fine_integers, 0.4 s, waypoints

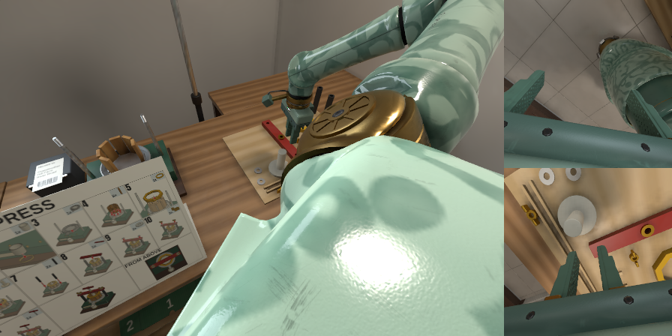R 201 -564 965, 0 0 -100, 69 -73 0, 26. L 154 336 781, -1 0 -100, 0 -100 0, 110. Base. Head -63 51. Camera 87 -68 1407, 29 -57 -77, -89 -46 0
20099,-56437,96505,29181,11594,25,2570,15381,33630,78145,31366,24,-90,11000,0,0,0,-10981,8831

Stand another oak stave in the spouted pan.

8387,-65468,95024,28383,13458,47,2480,15396,33633,78144,31371,21,-97,11000,-6,-6,-3,-10977,8831
